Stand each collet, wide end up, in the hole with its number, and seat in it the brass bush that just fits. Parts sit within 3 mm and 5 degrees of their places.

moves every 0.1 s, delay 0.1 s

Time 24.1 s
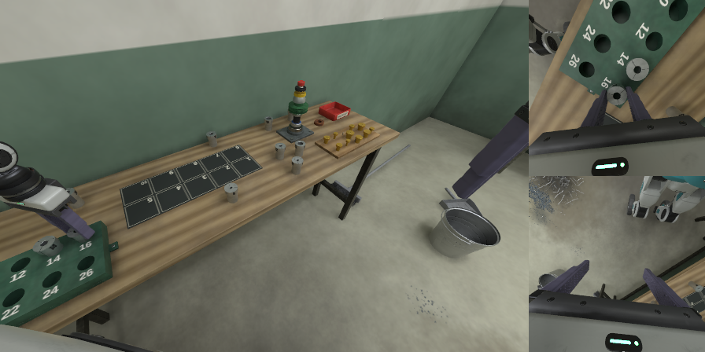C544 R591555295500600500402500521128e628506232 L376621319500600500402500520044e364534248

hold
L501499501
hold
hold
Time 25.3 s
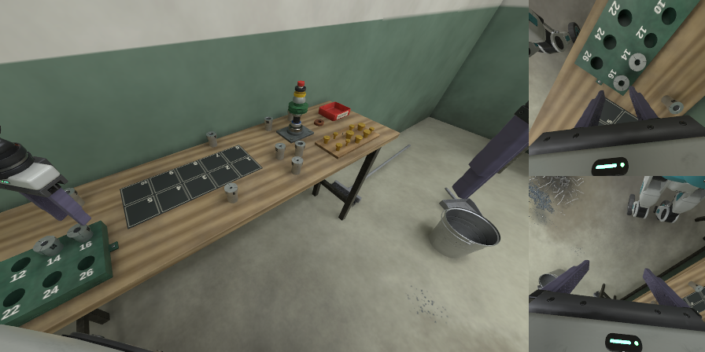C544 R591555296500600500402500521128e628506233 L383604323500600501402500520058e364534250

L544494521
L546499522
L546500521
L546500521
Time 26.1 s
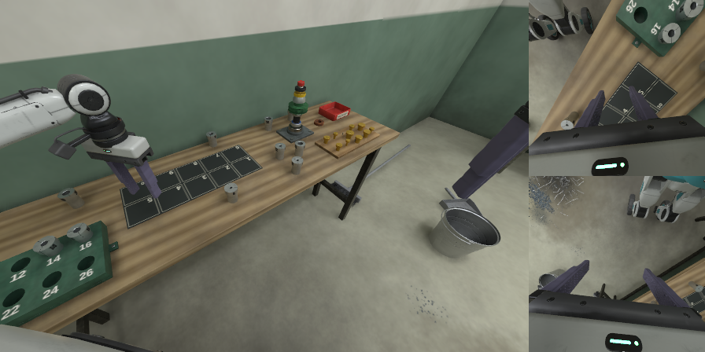C544 R591555295500600500402500521128e627506232 L424602342499600500402499520058e378541283

L546500522
L547501521
L546500521e535501531
L546500522e536499528
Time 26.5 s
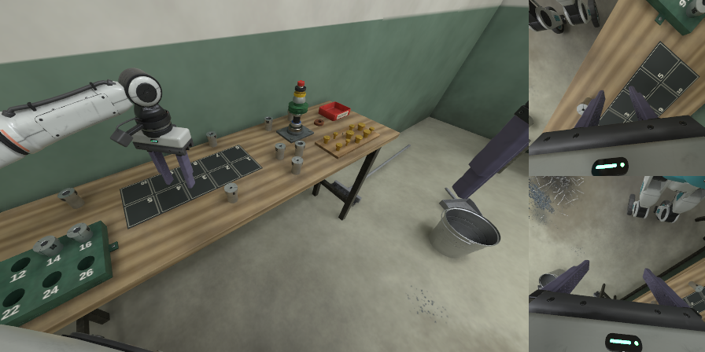C544 R591555295500600500402500521128e628506232 L447602353499600500402499520058e393543299

L546500522e540499527
L546500521
L546499521
L543501520
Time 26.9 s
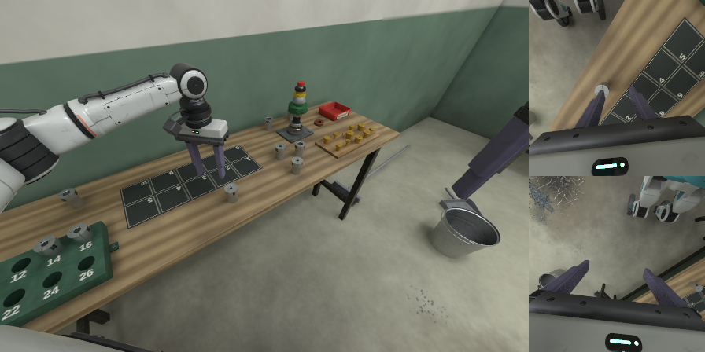C544 R591555295500600500402500521128e628506232 L466602361499600500402499520058e412543310

L537502517
L526504512
L513508507
L504508503
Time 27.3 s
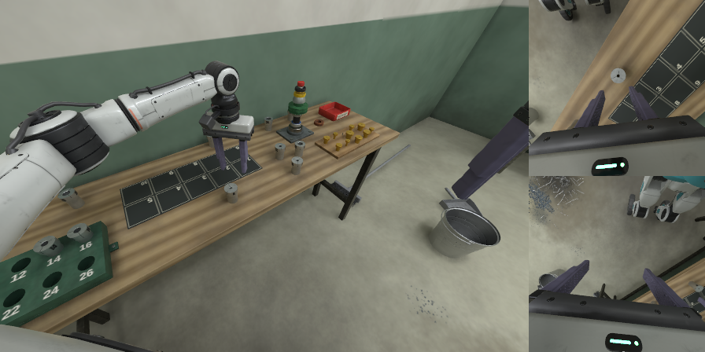C544 R591555295500600500402500521128e628506232 L478605367499600500402499520058e425543314

L501504501
L500501500
hold
hold
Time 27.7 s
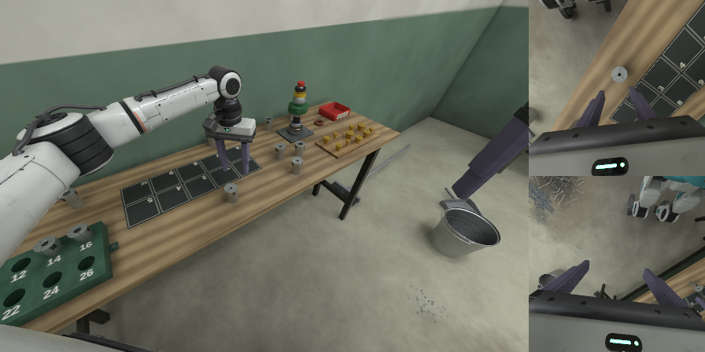C544 R591555295500600500402500521128e628506232 L478605367500600500402500520058e425544313

hold
L497505495
L494511489
L491518485
L490523484e480509493
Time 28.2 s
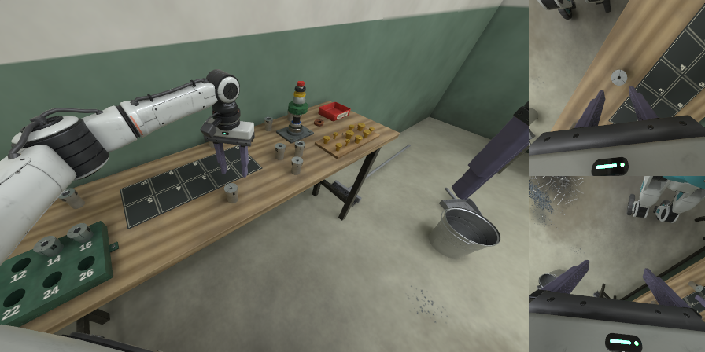C544 R591555295500600500402500521128e628506232 L476609364500600501402500520058e420547312

L493525489
L497524495
L499521498
L499516500
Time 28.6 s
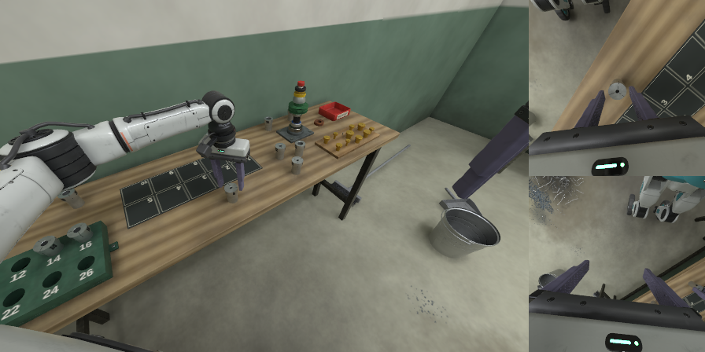C544 R591555295500600500402500521128e628506232 L473619360500600500402500520058e417551310

L500508500
hold
L500500500
L500500500500500500460
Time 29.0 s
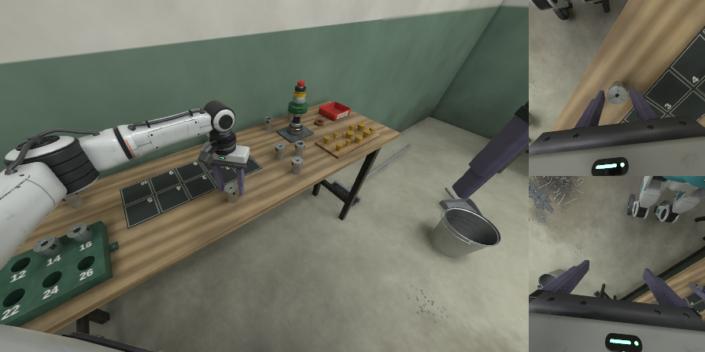C544 R591555295500600500402500521128e628506232 L473622360500600500402500520058e417552310

L500500500500500500460
L500500500500500500460
hold
L500500500500500500460
L501500500500500500490
L501500500500500500490
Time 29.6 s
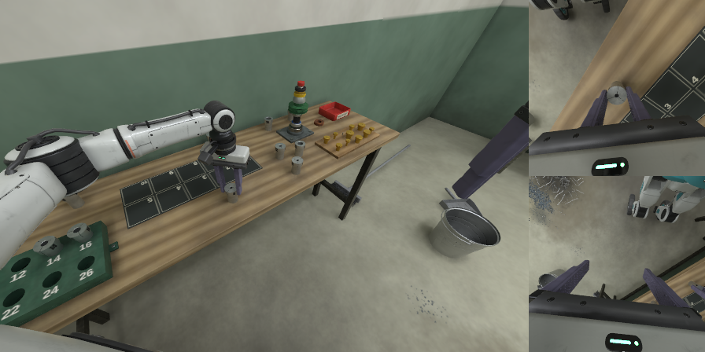C544 R591555295500600500402500521128e628506232 L473622360500600500402500520044e417552310

L500500500500500500490
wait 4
L501490500
L501477500
L499461500
L494453498
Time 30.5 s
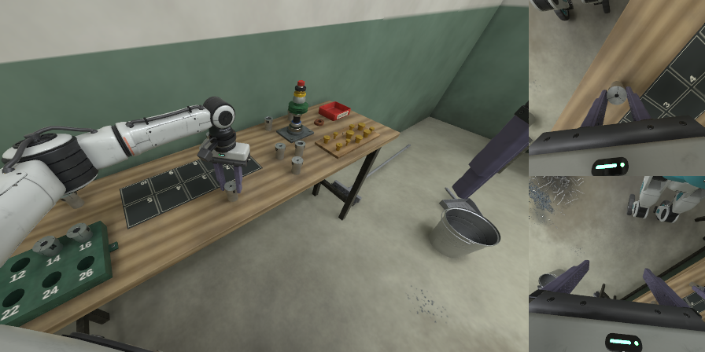C544 R591555295500600500402500521128e628506232 L473614359499600500402499520044e416548310

L483457492e482481496
L470468486e468485488
L460482481e462492483
L455492478e458497477
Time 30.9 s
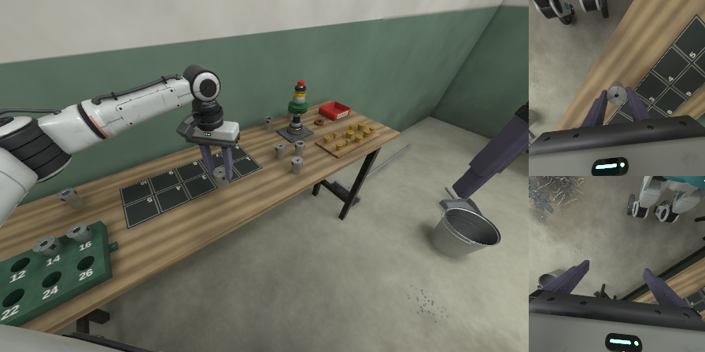C544 R591555295500600500402500521128e627506232 L464600355500600501402500520044e404542306

L453498477499500500500e457499472
L453499477e459498469
L453499477e464498468
L454498477e466496466
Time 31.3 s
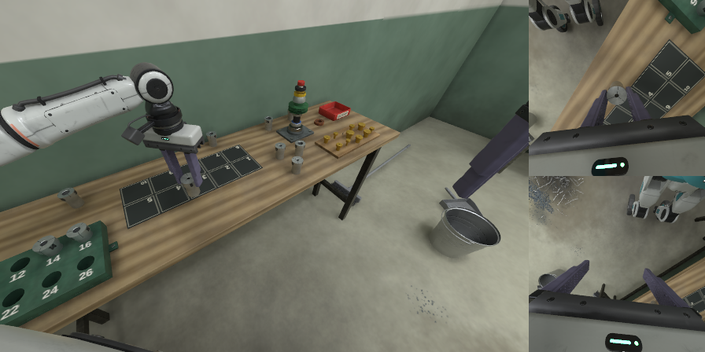C544 R591555295500600500402500521128e628505232 L443600345500600501402500520044e386541292

L454498478e469494464
L453498478
L453498478
L453499477
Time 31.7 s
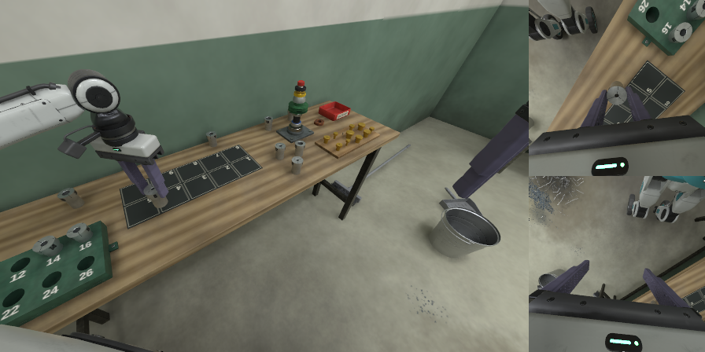C544 R591555295500600500402500521128e628506232 L422600335500600500402500520044e373539275

L454498477
L454498477
L453498477
L453498477
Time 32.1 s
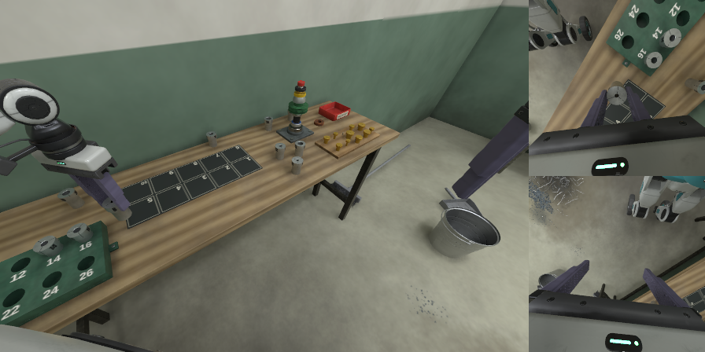C544 R591555295500600500402500521128e628506232 L398600323500600500402500520044e365535256

L453498478
L453498477e496494466
L453498477e498496467
L454498478500500500500
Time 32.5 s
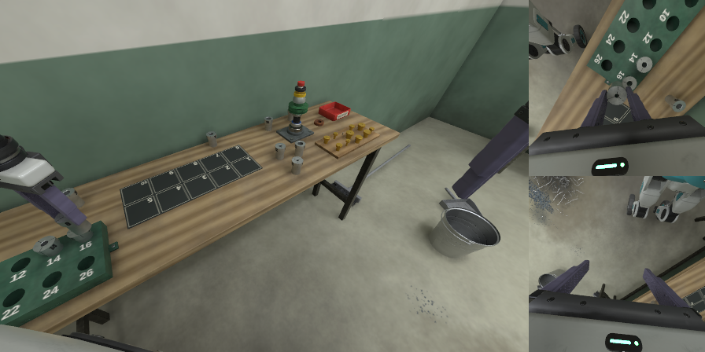C544 R591555295500600500402500521128e628506232 L380600314500600500402500520044e363532239

L454498477
L454498477
L453498477
L453498478
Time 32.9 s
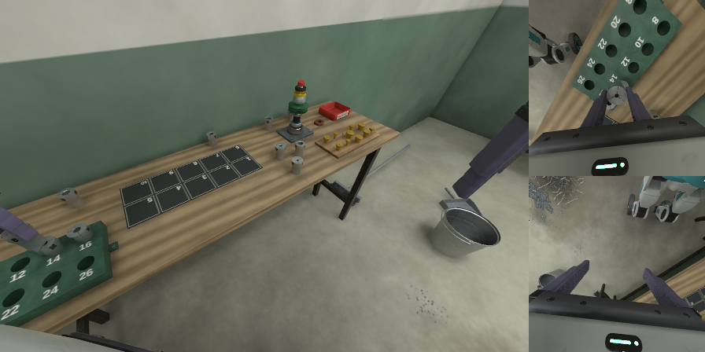C544 R591555295500600500402500521128e628506232 L359600304501600500402501520044e364529228

L454498478e502501486
L454498477
L453498477
L455498478
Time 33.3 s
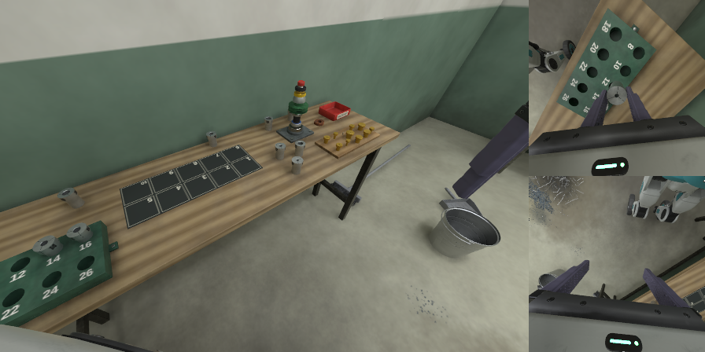C544 R591555295500600500402500521128e628506232 L338600294501600500402501520044e365530224

L461499481
L468501485
L481505491
L492507496
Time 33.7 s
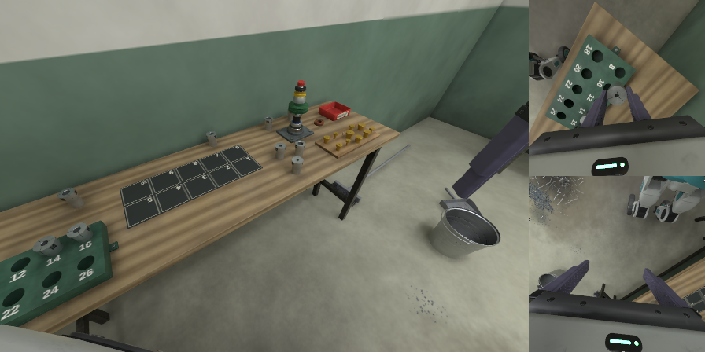C544 R591555295500600500402500521128e628506232 L322601286501600500402501520044e365530225

L498504500
hold
hold
hold
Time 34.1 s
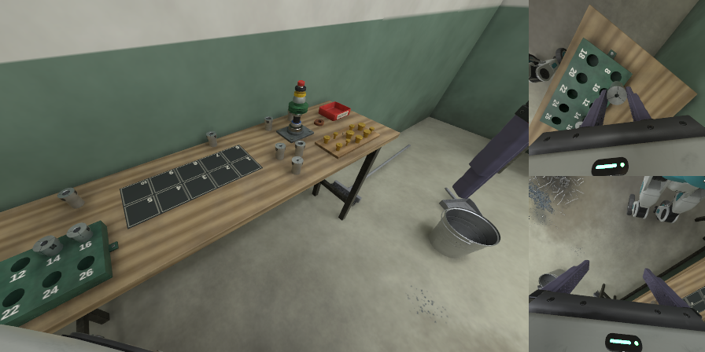C544 R591555295500600500402500521128e628506232 L321603286500600500402500520044e364530225

hold
L501498499
hold
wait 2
L499506494
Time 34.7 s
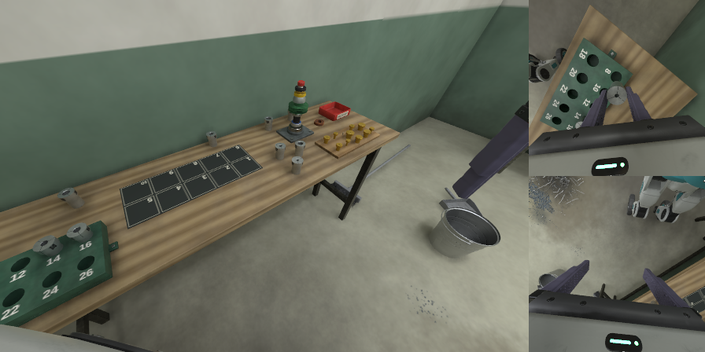C544 R591555295500600500402500521128e628506232 L321603286500600500402500520044e365530225

L497514488
L497516488
L499515492
L500511496
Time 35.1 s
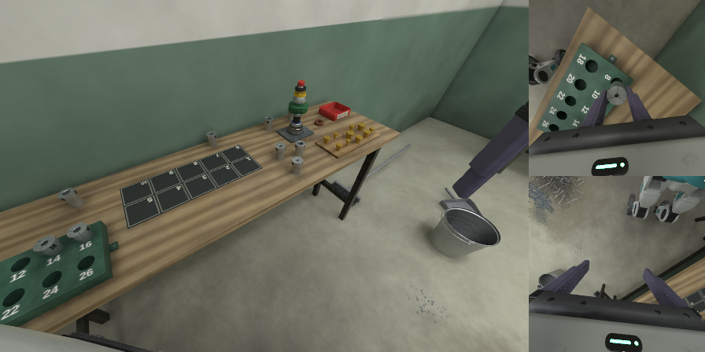C544 R591555295500600500402500521128e628506232 L320611281500600500402500520044e365531223

L500508499
L500506500
L500506500
L501510500
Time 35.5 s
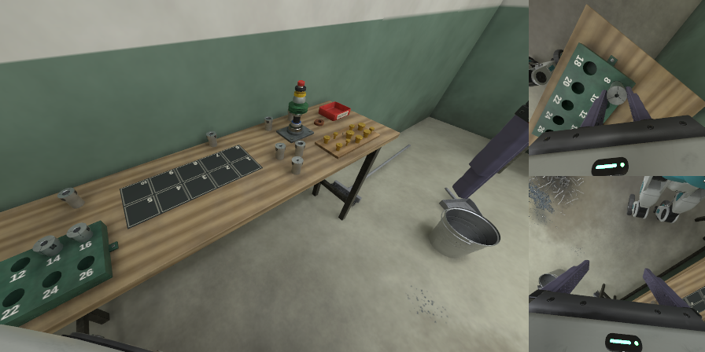C544 R591555295500600500402500521128e628506232 L320615281500600500402500520044e365531223

L501513500
L500511500
L500508500
L500504500
